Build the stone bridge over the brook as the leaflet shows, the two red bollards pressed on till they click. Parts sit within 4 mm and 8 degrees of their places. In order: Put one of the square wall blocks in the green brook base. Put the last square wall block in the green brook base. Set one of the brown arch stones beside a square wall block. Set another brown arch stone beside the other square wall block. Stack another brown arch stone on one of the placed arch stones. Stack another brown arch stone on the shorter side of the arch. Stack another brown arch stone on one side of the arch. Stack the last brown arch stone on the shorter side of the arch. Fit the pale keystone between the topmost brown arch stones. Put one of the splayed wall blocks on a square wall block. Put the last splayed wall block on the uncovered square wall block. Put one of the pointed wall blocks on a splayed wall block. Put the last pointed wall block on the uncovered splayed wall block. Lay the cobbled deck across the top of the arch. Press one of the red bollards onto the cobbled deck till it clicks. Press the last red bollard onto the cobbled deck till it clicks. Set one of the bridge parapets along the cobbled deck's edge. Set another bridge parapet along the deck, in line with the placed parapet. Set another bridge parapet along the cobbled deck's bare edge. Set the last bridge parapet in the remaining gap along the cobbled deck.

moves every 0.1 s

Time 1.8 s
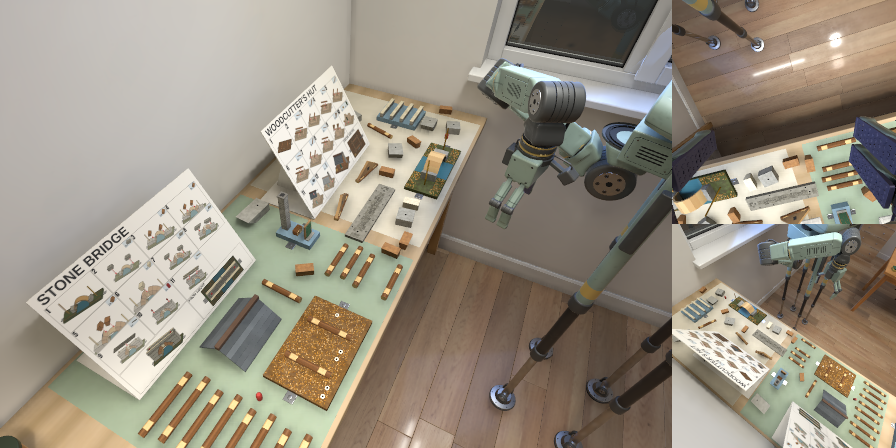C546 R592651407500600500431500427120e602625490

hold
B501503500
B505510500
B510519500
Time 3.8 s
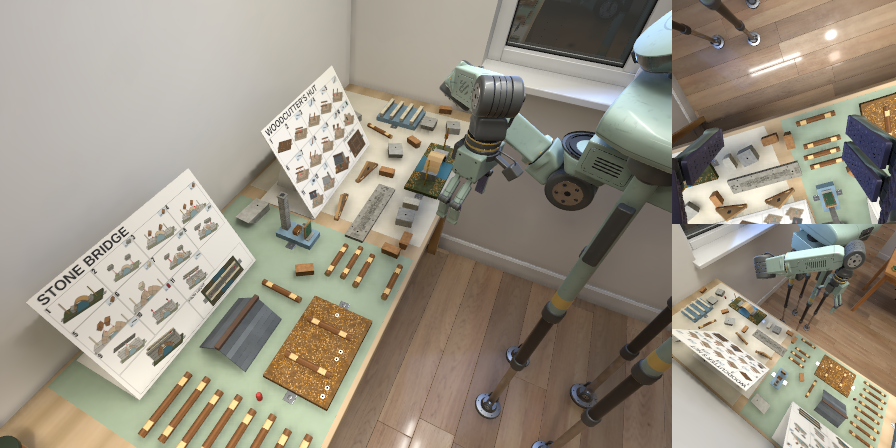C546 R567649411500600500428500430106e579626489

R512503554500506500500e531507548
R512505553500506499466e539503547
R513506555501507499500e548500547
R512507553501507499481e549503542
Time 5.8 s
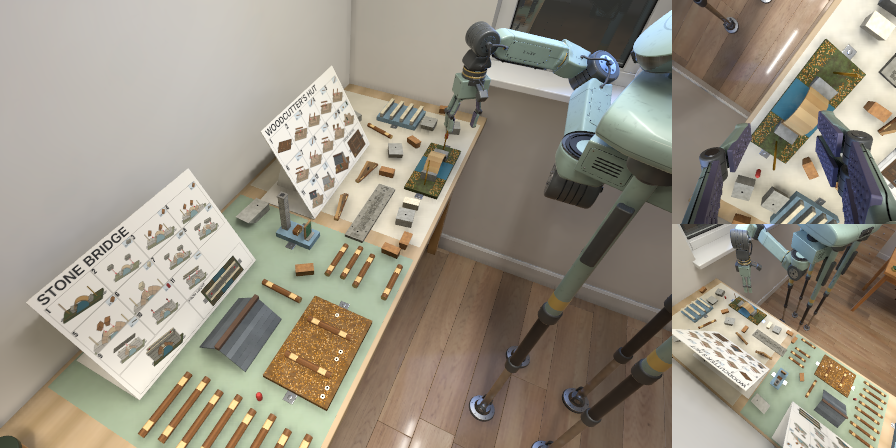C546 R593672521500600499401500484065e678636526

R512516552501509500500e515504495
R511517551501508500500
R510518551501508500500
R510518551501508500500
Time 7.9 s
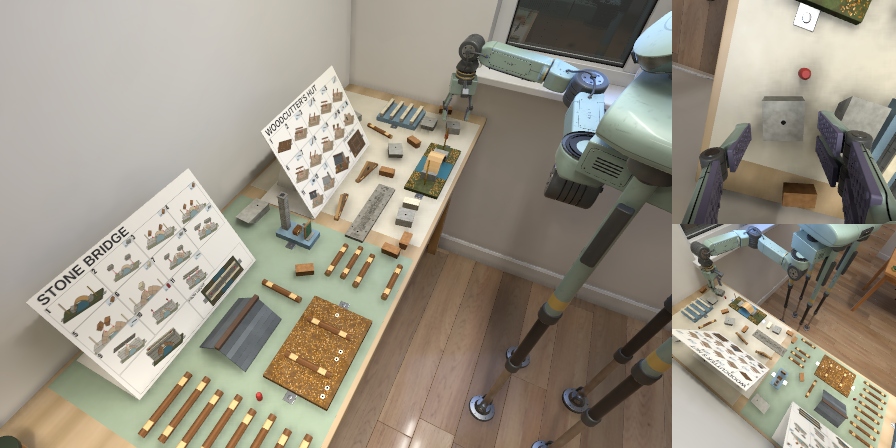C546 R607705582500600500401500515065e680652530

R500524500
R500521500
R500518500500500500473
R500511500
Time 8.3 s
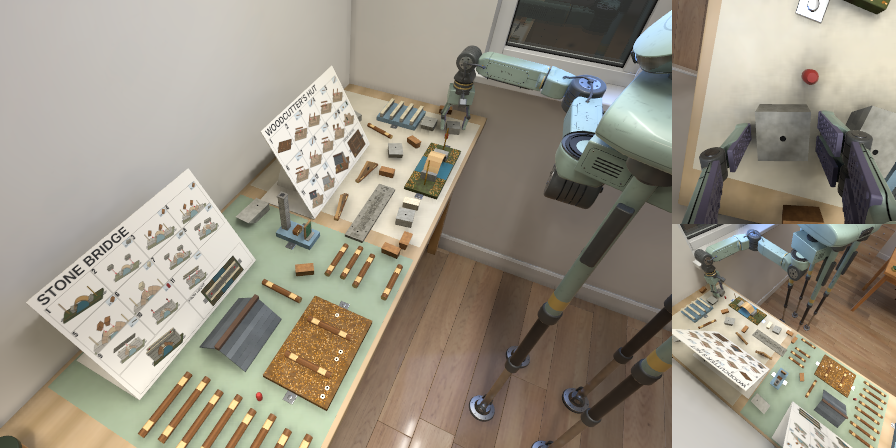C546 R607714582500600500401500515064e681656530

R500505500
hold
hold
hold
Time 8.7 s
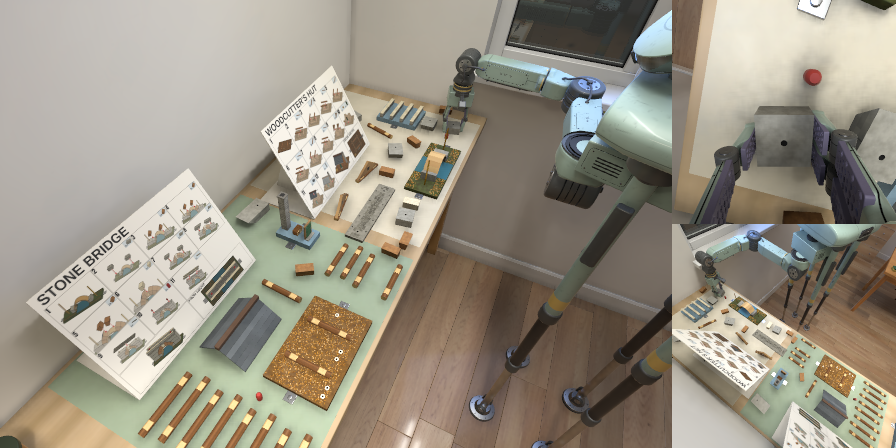C546 R607715582500600500401500515048e681656530

hold
hold
R499485498500501500500
R498470495500502500500
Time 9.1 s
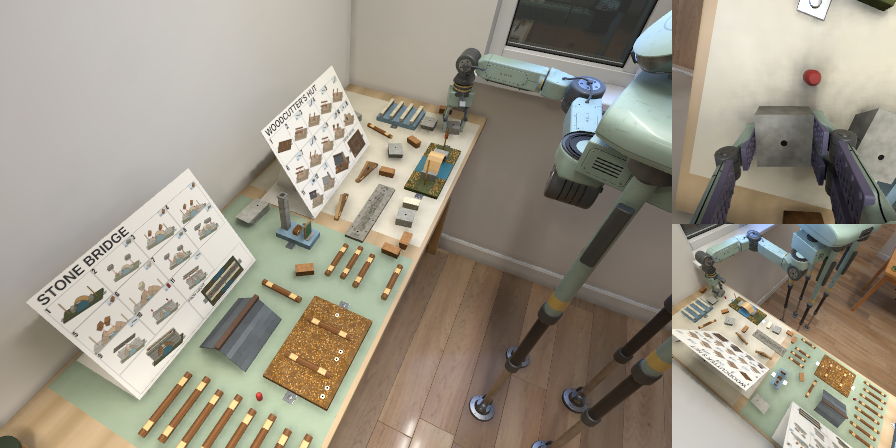C546 R607714582500600500401500515047e681656530

R495459486501505500500
R490459476500507500500
R487462468500509499500
R485466464499510500500
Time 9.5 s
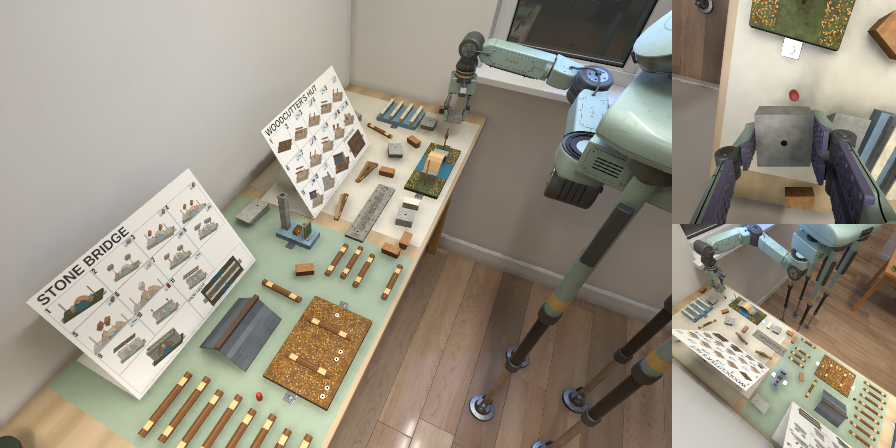C546 R603697573500600501403500524047e681646528

R484470461499511500500
R483472459499511500500
R482476457499510500500
R482481457499509500500
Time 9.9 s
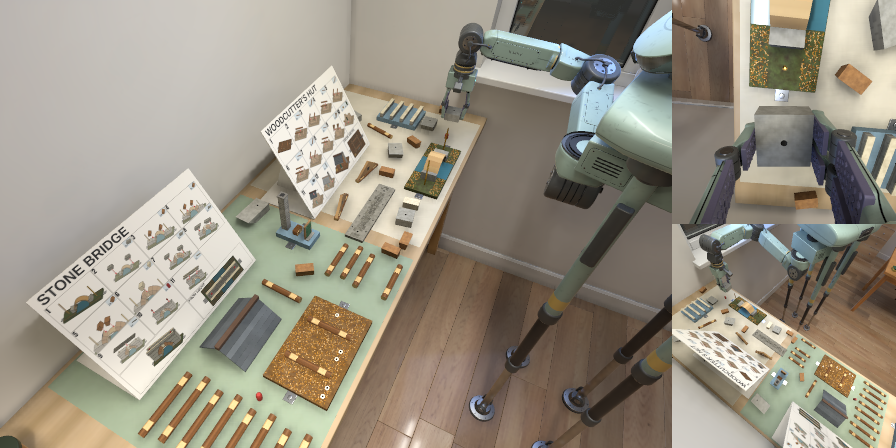C546 R596685556500600501408500538047e680638526

R485493464499507500500
R489504474499505500500
R494506486
R497503495
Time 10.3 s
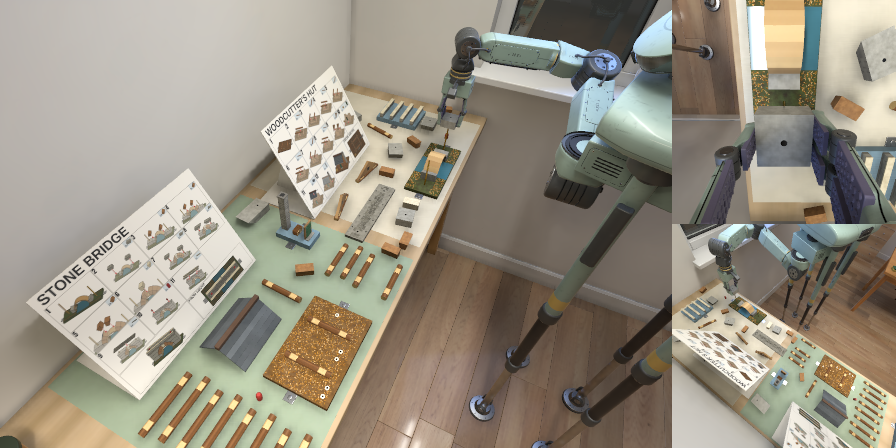C546 R591685545500600500411500545047e679635525

hold
R500500500
R500500500
R500504500
R500509501
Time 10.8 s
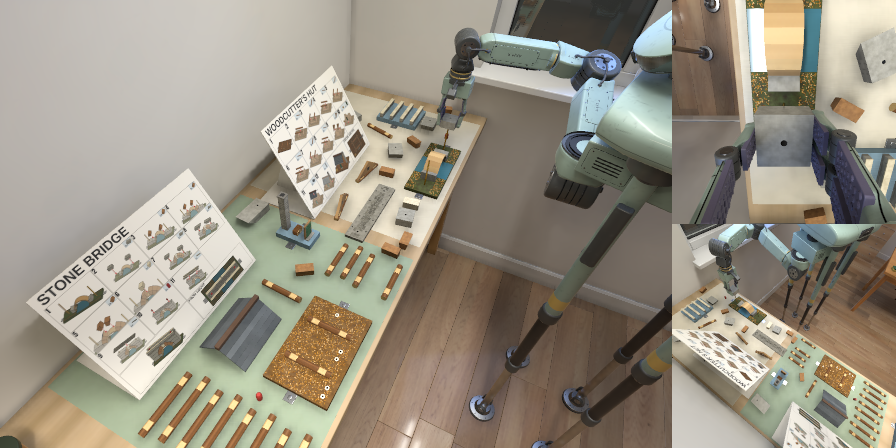C546 R591685545500600500411500545047e679636526

R500511501
R500512500
R500520500
R500529500
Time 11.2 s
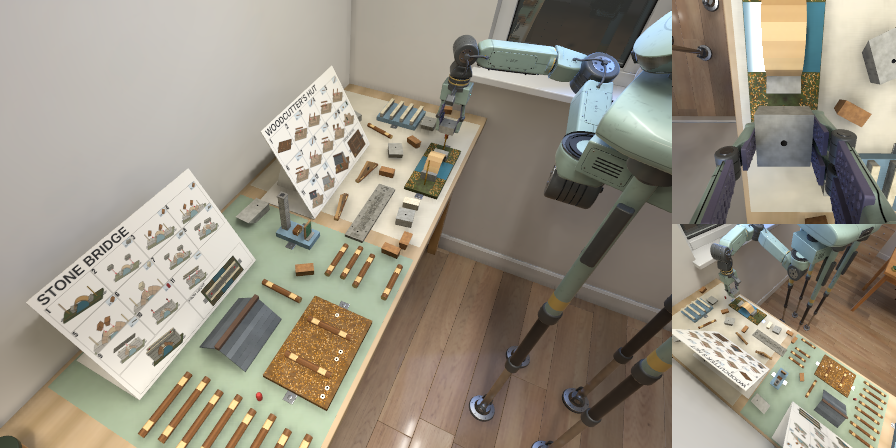C546 R591691545500600500411500545047e679638527

R500538500
R500542500
R500539500
R500533500
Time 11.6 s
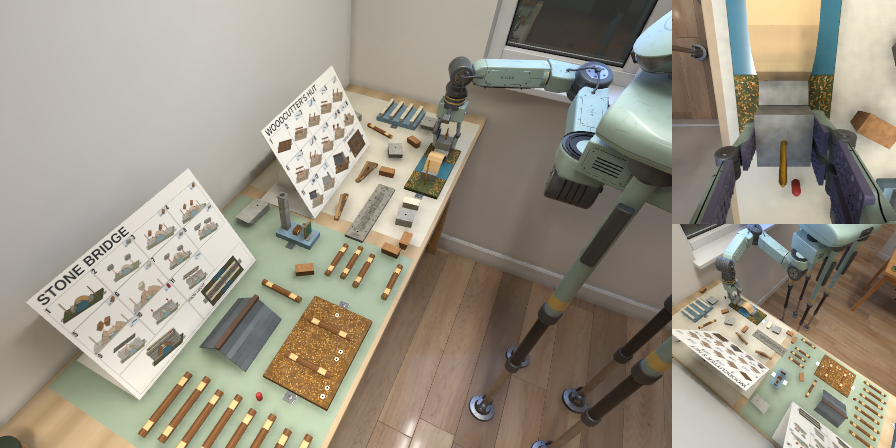C546 R591708545500600500411500545047e680646529

R500519499
R500506500500500500518
hold
hold
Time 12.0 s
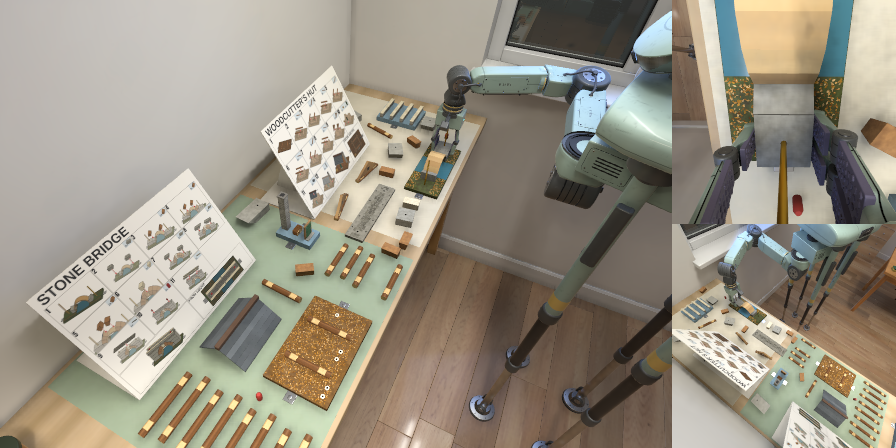C546 R591712545500600500411500545051e680648529

hold
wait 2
R500500500
hold
hold
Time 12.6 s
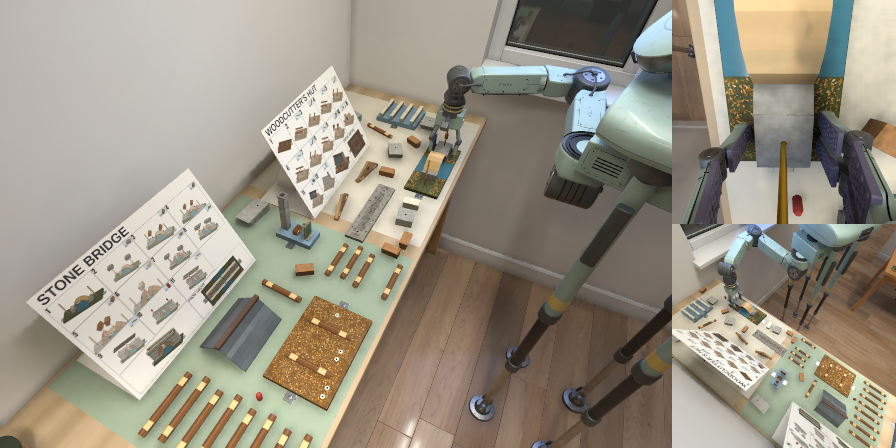C546 R591712545500600500411500545065e680648529

R499483499
R497466495500499500500
R490461481
R482469466500498500500
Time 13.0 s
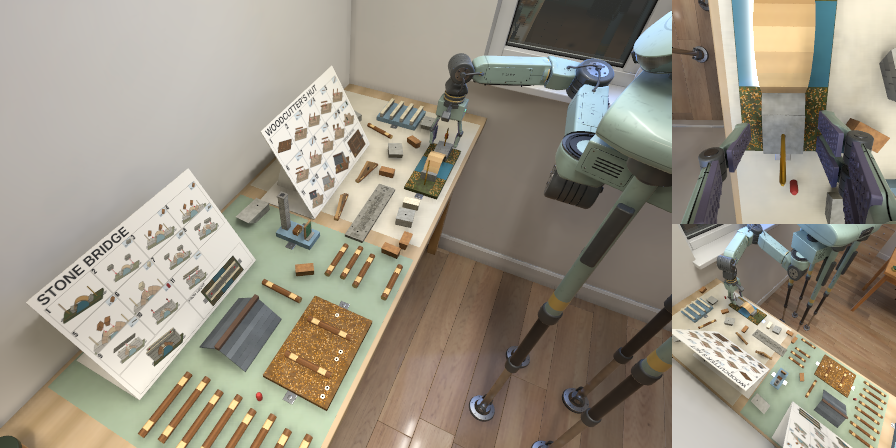C546 R589700540500600500410500545065e679643528

R477480455500497500500
R474488449500497500500
R473494448500497500500
R472497448500496500500e466497508
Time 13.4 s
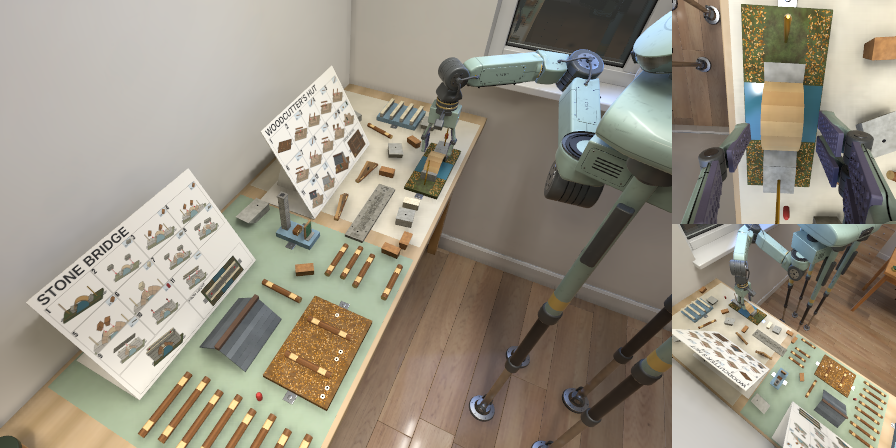C546 R578695519500600501408500540065e669637529

R473500448499496500500e462506510
R474501449499496500500e459505508
R473502448499496500500e456497503
R473503448500496500500
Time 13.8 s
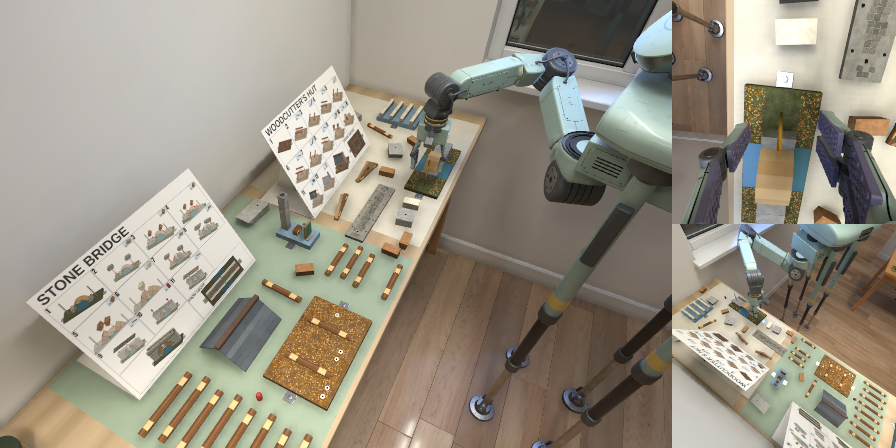C546 R566696497500600500406500535065e652637532

R474504448500497500500e450502500
R474504450499497501500e448512500
R474506449499497501500e447509496
R475507450500497500500
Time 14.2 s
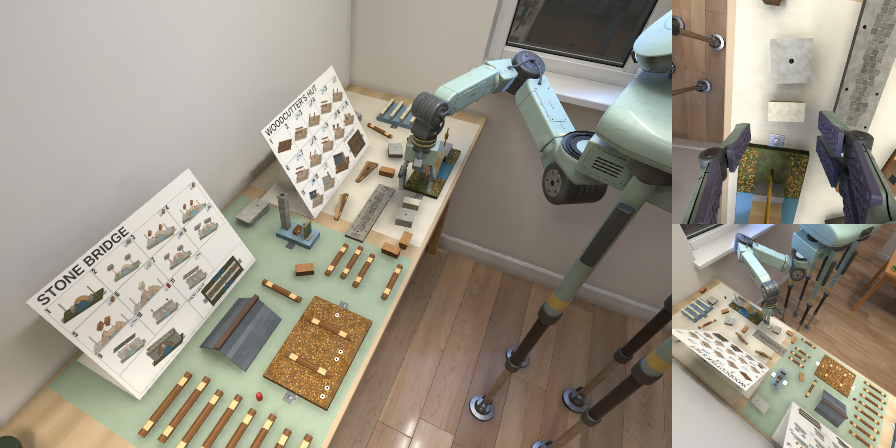C546 R556698476500600500405500531065e631638531

R478510454
R483511464499498501500
R490508480499499501500
R497503493
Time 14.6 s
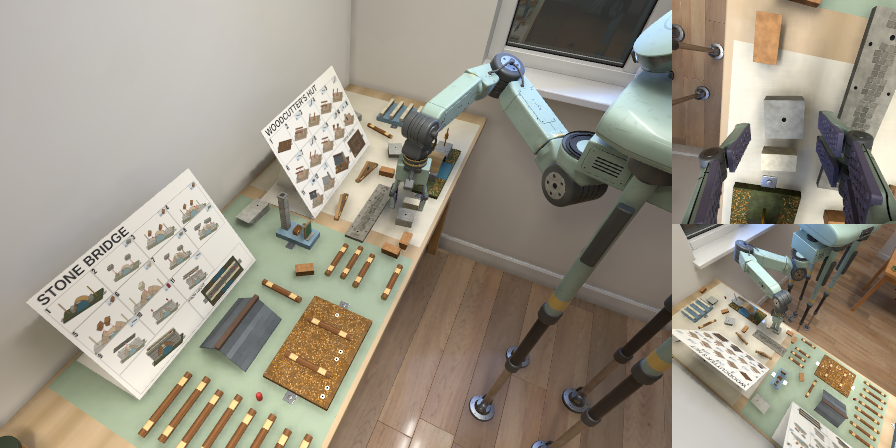C546 R550702464500600501404500529065e615638526

hold
hold
hold
hold
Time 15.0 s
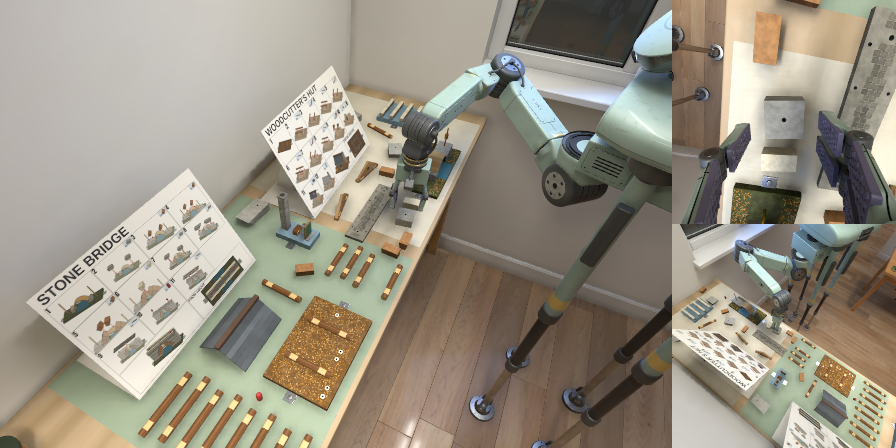C546 R550702464500600500404500529065e615638526

R500509500
R500517500
R500523500
R500523500
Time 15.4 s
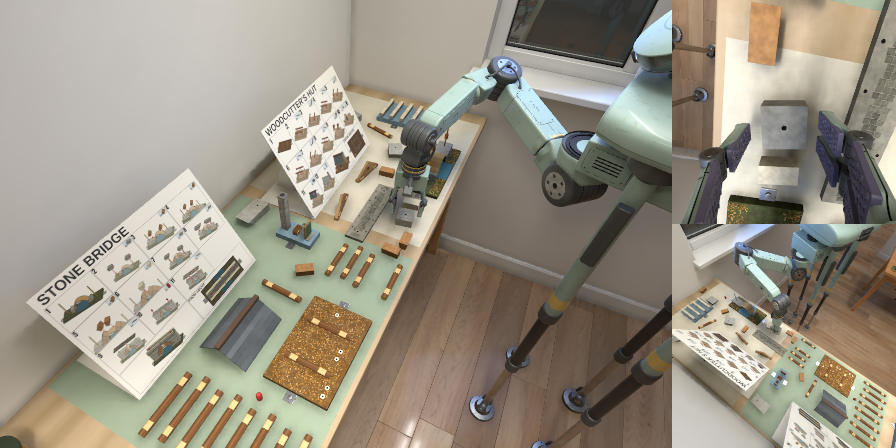C546 R550709464500600500404500529065e614641527

R500521500
R500518500500500500473
R500511500
R500505500
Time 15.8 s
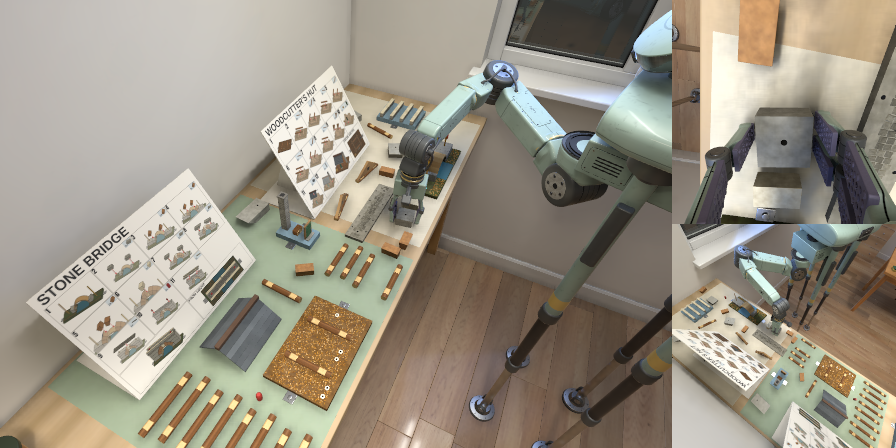C546 R550715464500600500404500529054e613644528

hold
hold
hold
R501485502
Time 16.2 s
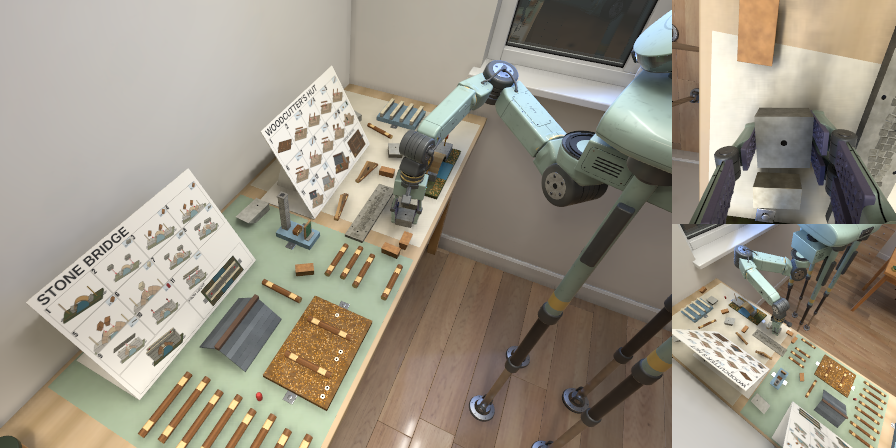C546 R550715464500600500404500529047e613644528

R502469505500501500500
R507460514500503500500
R513460524500504500500
R516463532500505500500
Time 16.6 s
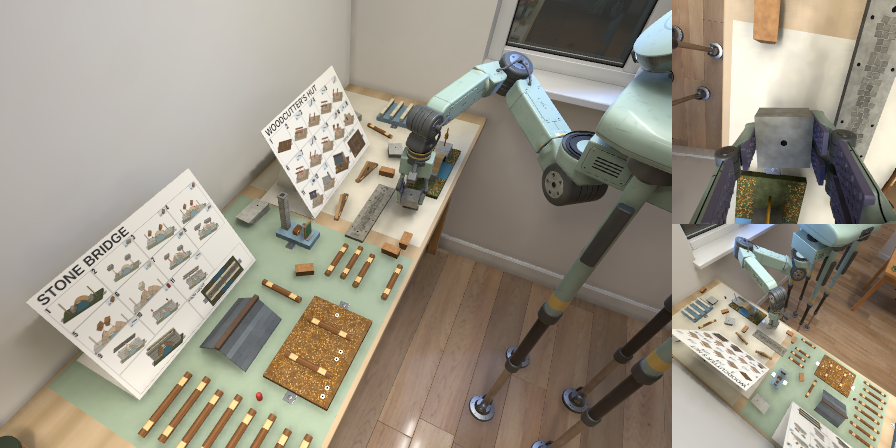C546 R554699471499600500406499533047e621638529

R518466536500505499500
R520470539500506499500
R521474540500506499500
R522477543500506500500
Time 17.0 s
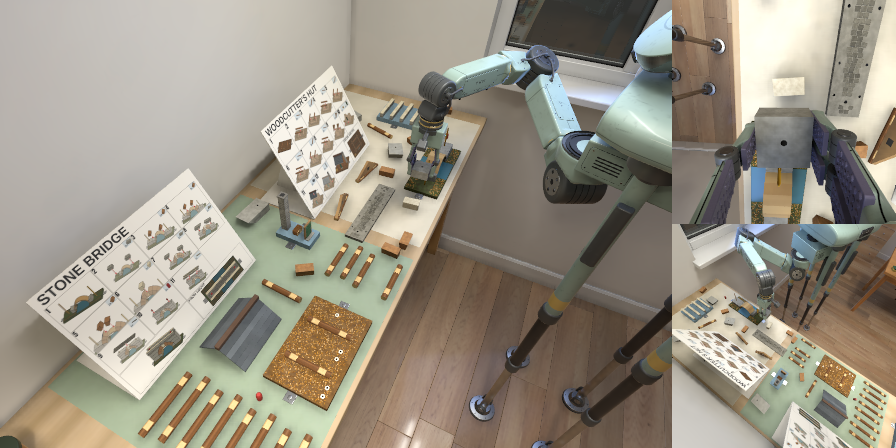C546 R562686487500600500409500541047e638635531

R522481542500505500500
R518493535501504499500
R513504526501502499500
R507506515
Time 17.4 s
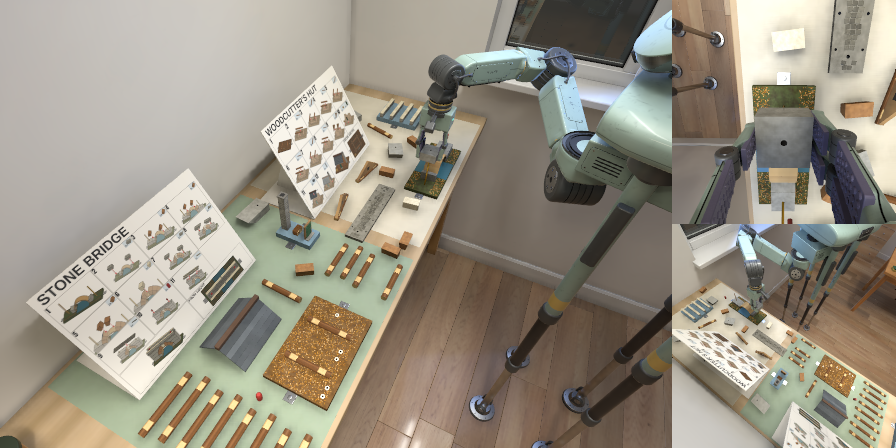C546 R569684501500600500411500545047e652637532

R503503506
hold
hold
R500504499
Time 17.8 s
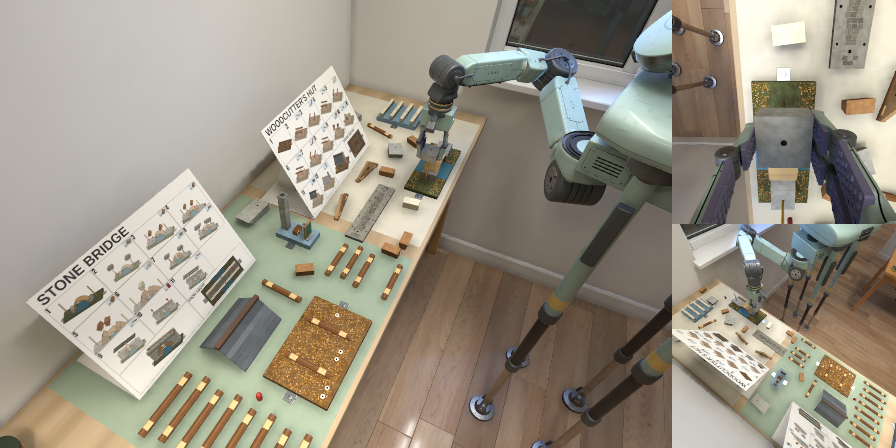C546 R569685501500600500411500545047e653637532

R500509500
R500512500
R500512500
R500519500
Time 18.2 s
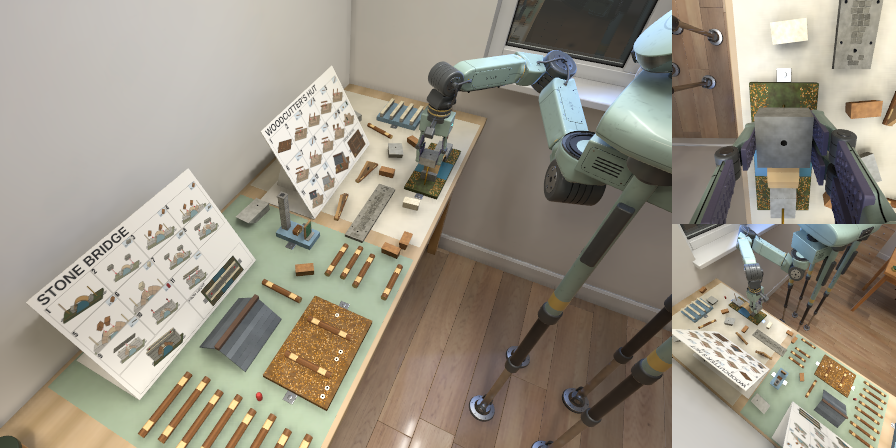C546 R569690501500600500411500545047e653639533

R500529500
R500538500
R500542500
R500539500
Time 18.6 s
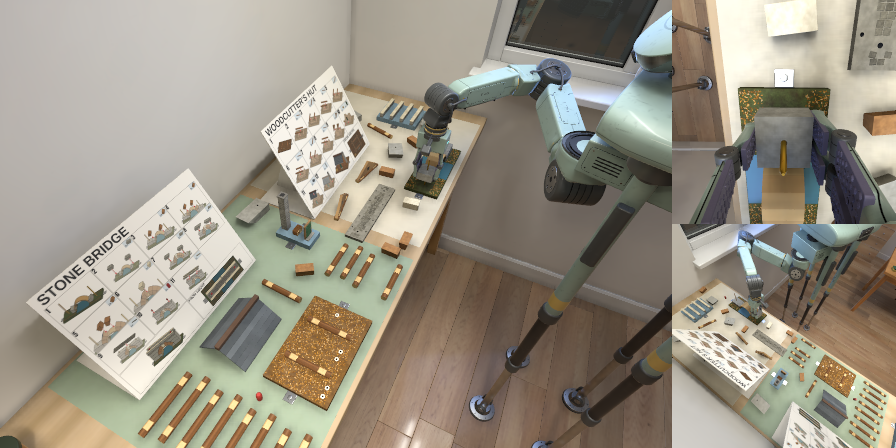C546 R569706501500600500411500545047e653646535

R500533500
R500519500
R500506500500500500518
hold
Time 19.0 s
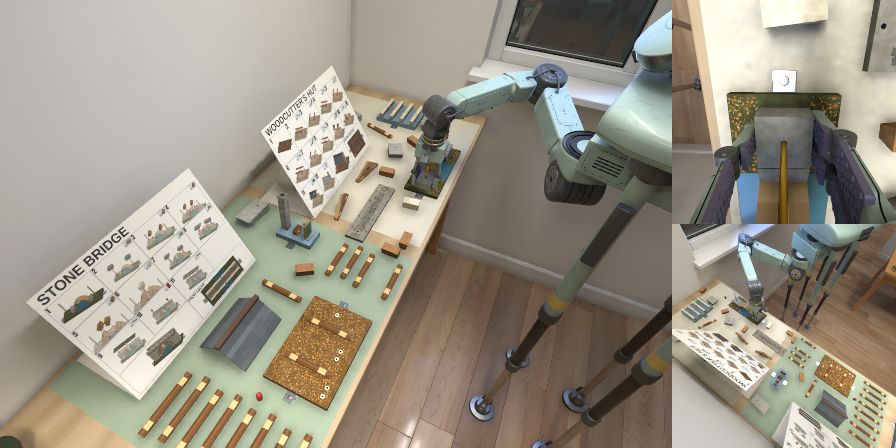C546 R569712501500600500411500545050e653650536

R500501500
hold
hold
hold
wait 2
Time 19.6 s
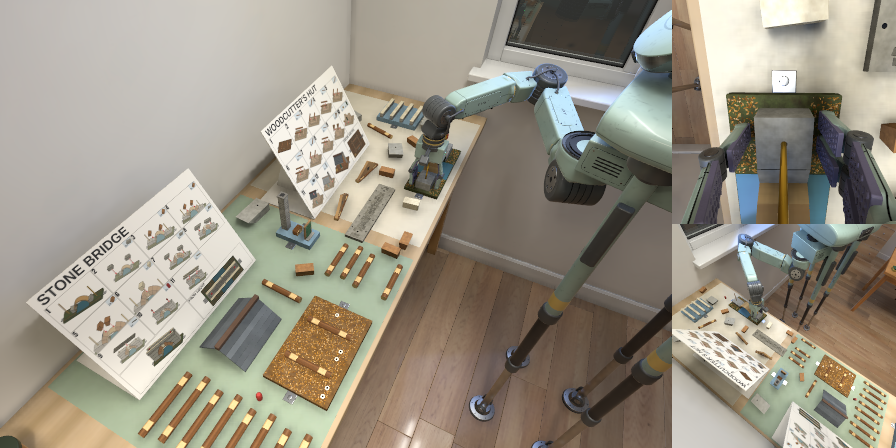C546 R569712501500600500411500545065e653650536

R501484503
R502469507501500499500
R505459516503499499500
R508459524503498498500
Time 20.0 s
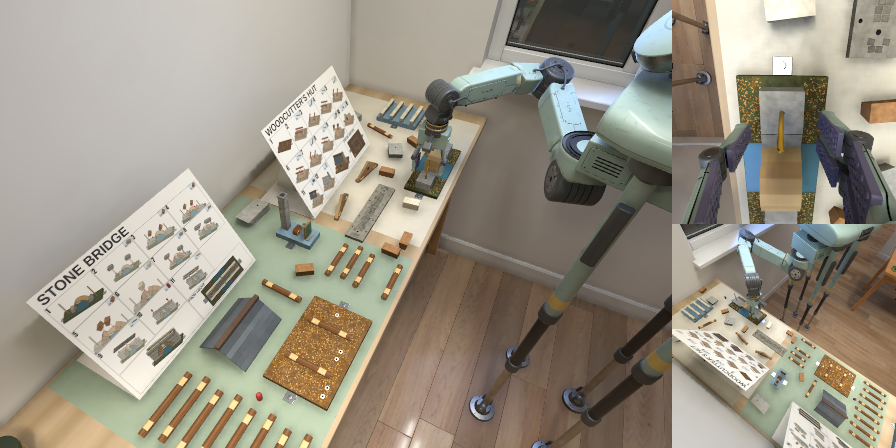C546 R570702504501600502410500544065e654645534

R512461533504497498500
R513466539504497498500
R515472544505497497500
R515478547506497497500
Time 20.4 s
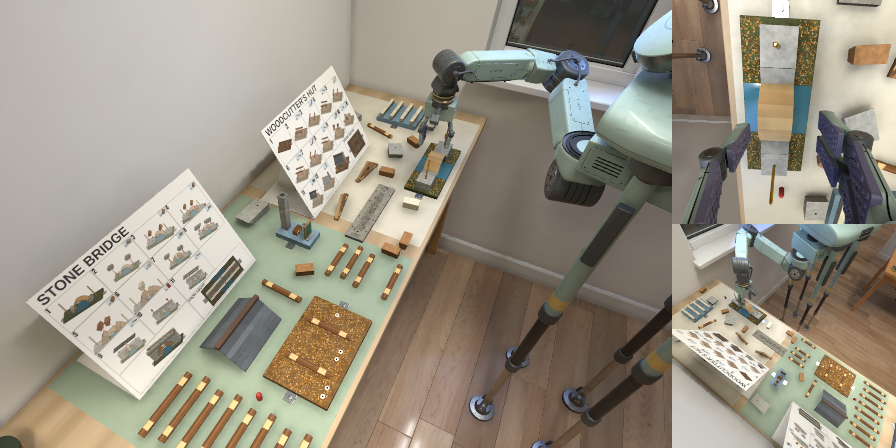C546 R576686522504600508408500540065e661639532

R516485549506497497500
R517489551506496497500
R517495552507496498500
R517499552507496498500
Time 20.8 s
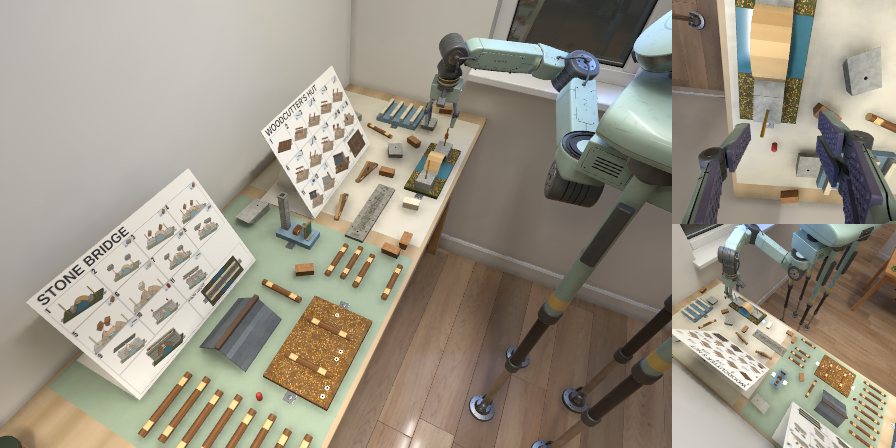C546 R583682543506598517406500535065e667638530

R517503552507496497500
R517506552507496497500
R516509550507497498500
R517512551507497498500
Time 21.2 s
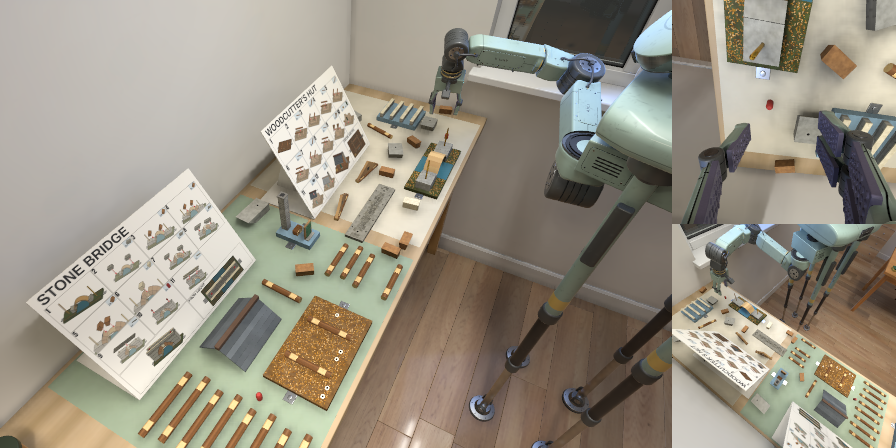C546 R590685564509596526405501531065e672640530

R516514549507496499500
R516515550507496499500
R515517549507497499500
R515518550506497498500
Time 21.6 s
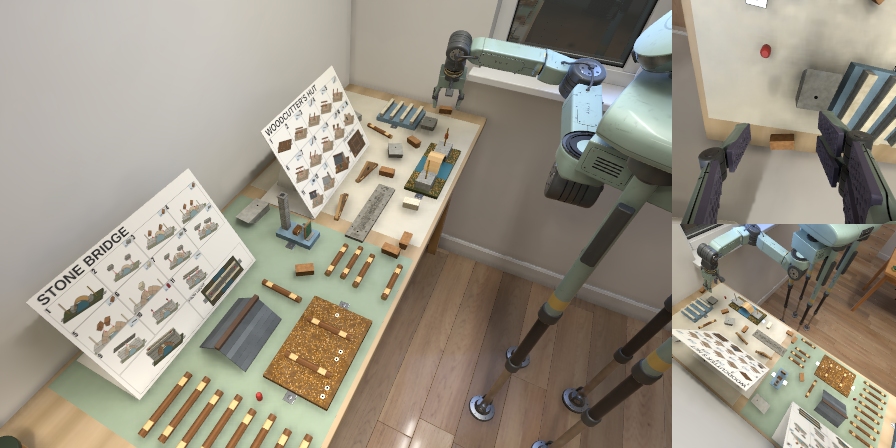C546 R597691585510593534403500526065e675643530

R515519548506497499500
R514520546505497499500
R513520540504498500500
R509518532503498500500e498515504
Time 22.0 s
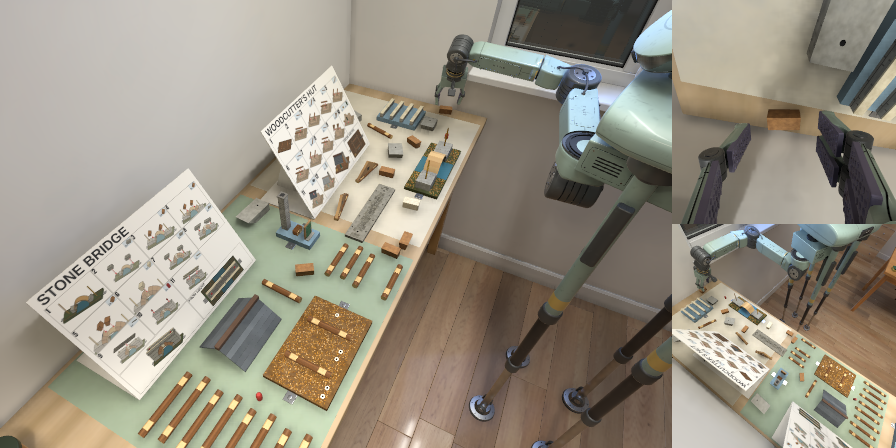C546 R603699603510591539403500523065e674648531

R505512518
R501505507502499500500
R499500500
hold
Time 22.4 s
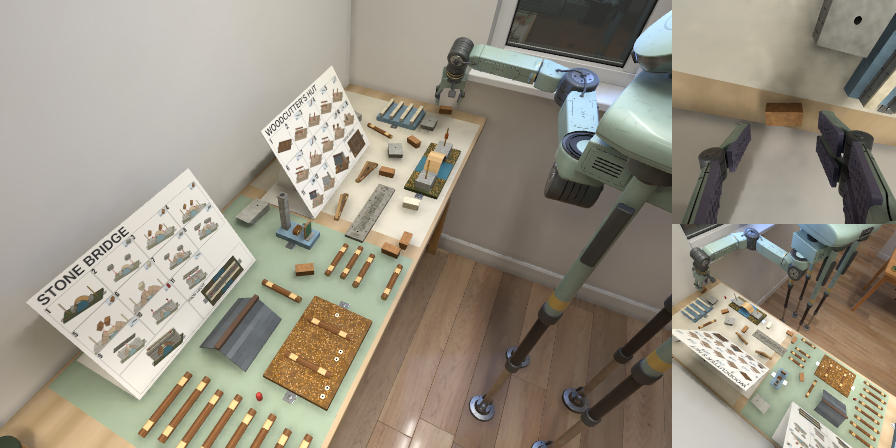C546 R604701606509591541402500522065e674651532

hold
hold
R500508503
R501516507
R502522510
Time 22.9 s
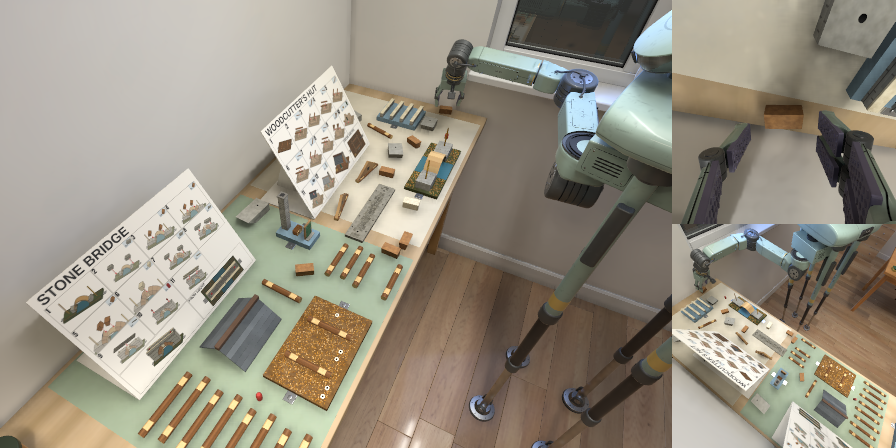C546 R604704607509591541402500522065e674652532

R502521510
R502519509
R502516507500500500473
R501510504
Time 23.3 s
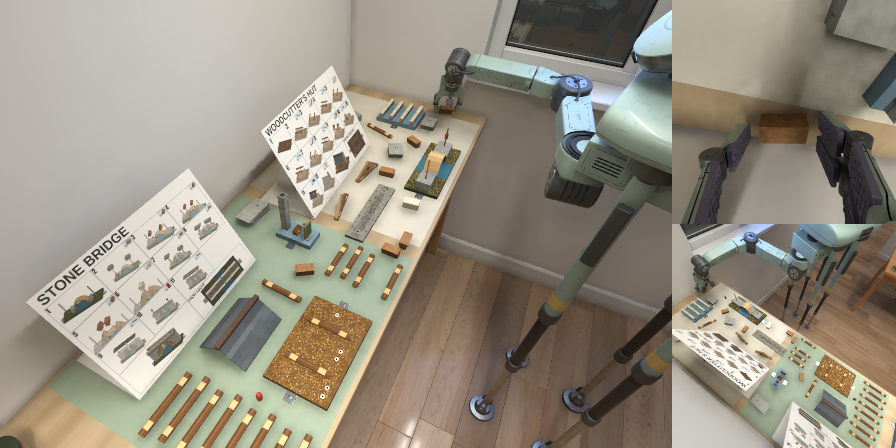C546 R605712611509591541402500522065e673656533

R500505502
hold
hold
hold
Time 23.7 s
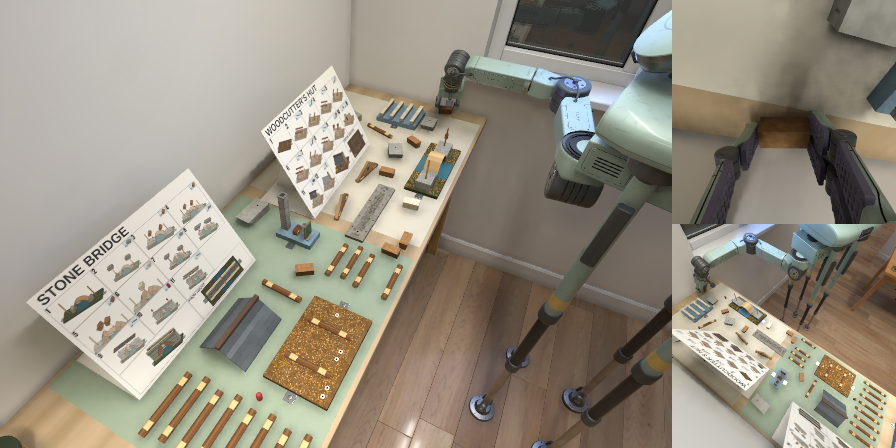C546 R605713611509591541402500522047e673657533

hold
hold
R496484498498501501500
R491467495496502501500
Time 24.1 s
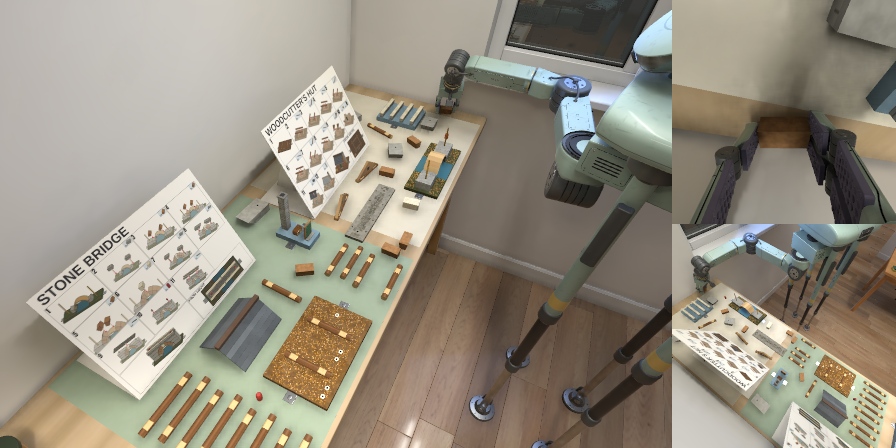C546 R605712611509591540402500522047e672656533

R482457486491502502500
R476457477486503503500
R475461469482504505500
R480466465481505505500
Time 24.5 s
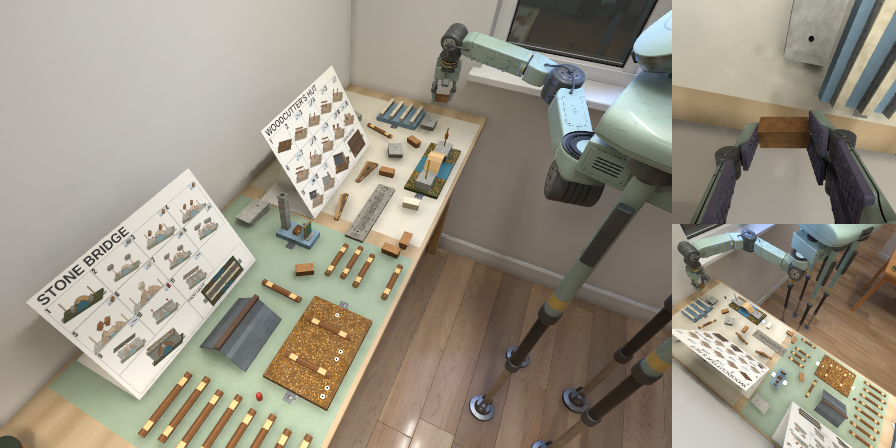C546 R596694603506597523404500526047e664648534

R486471462481505505500
R490475460481505506500
R493478458480505506500e500490497
R496481459481505506500e505486495
